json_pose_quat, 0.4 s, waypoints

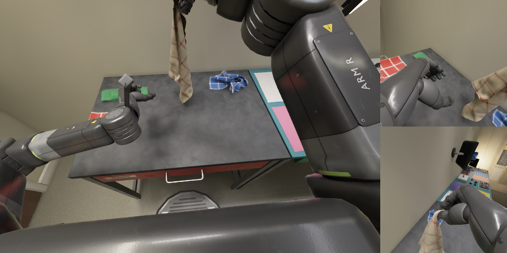R 609 -24 1260, 58 -12 -81, 17 -95 26, 0, tips 15 41 125, 22 52 126, 4 47 125, -12 47 122, -28 49 109. L 478 125 1039, 71 -50 -49, -57 -82 0, 52, tips 15 -13 125, 21 -80 125, 4 -80 126, -13 -81 121, -28 -83 109. Base. Head -5 56. Camera 71 -4 1410, 54 -5 -84, -9 -100 0
{"right": {"position": [0.609, -0.024, 1.260], "rotation": [0.102, 0.943, 0.119, 0.293], "gripper": 0.000, "thumb": [0.015, 0.041, 0.125], "index": [0.022, 0.052, 0.126], "middle": [0.004, 0.047, 0.125], "ring": [-0.012, 0.047, 0.122], "little": [-0.028, 0.049, 0.109]}, "left": {"position": [0.478, 0.125, 1.039], "rotation": [0.151, 0.824, -0.259, 0.481], "gripper": 0.052, "thumb": [0.015, -0.013, 0.125], "index": [0.021, -0.080, 0.125], "middle": [0.004, -0.080, 0.126], "ring": [-0.013, -0.081, 0.121], "little": [-0.028, -0.083, 0.109]}, "base": [0.000, 0.000, 0.000], "head": [-0.087, 0.976]}

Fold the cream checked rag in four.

{"right": {"thumb": [0.017, 0.058, 0.119], "index": [0.020, 0.042, 0.122], "middle": [0.005, 0.042, 0.123]}, "left": {"position": [0.500, 0.093, 1.026], "rotation": [0.125, 0.828, -0.210, 0.505], "gripper": 0.036, "thumb": [0.015, -0.021, 0.125], "index": [0.021, -0.072, 0.125], "middle": [0.004, -0.071, 0.126], "ring": [-0.013, -0.073, 0.121], "little": [-0.027, -0.074, 0.109]}, "head": [-0.085, 0.976]}
